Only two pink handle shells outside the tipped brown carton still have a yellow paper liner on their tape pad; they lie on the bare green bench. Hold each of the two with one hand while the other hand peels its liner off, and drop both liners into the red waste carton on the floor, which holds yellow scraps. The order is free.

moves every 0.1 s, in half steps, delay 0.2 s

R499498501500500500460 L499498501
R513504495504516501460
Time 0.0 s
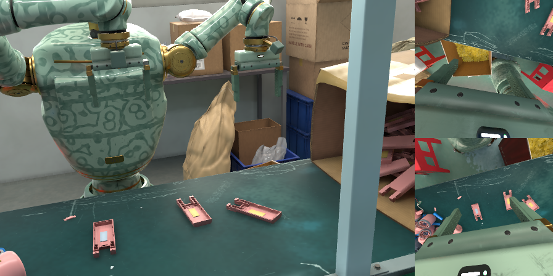C520 R449558483500600500596500529110e377507478 L534568520500600500404500471110e538503592

R534510488510542501474
R546514483513556501500
R549516483514560500500
R549516483515562498500
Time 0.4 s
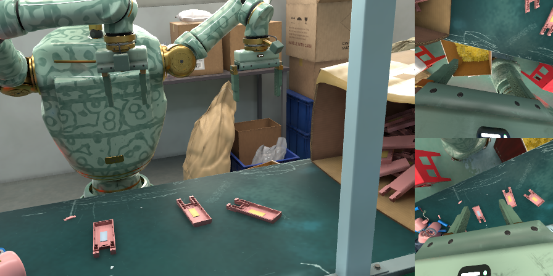C520 R454559481499600505600500509066e381509478 L534568520500600500404500471110e538503592

R549516483515560495500
R549516483514560494500 L500500500
R548518484512560492500
R548518484512560490500
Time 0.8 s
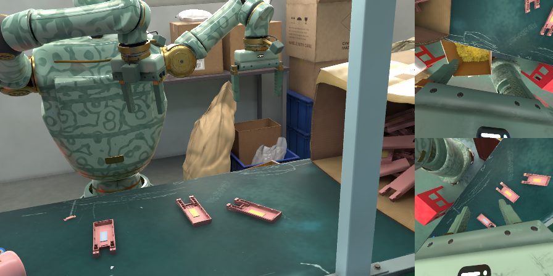C520 R466563477506599516593501462066e390516478 L534568520500600500404500471110e538503592

R548520484511562488500
R545522484509562487500
R542522484507560487500
R539524485505562486500
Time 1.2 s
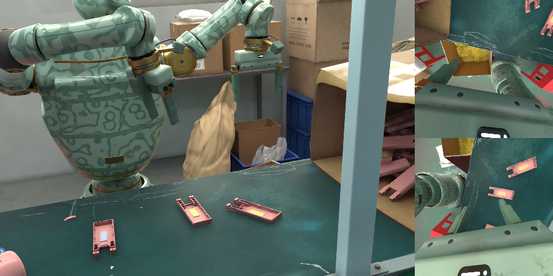C520 R476568473521596519566501425066e394523476 L534568520500600500404500471110e538503591

R536526485504562484500
R532528486502560483500
R528530488502560483500
R524532489499562483500
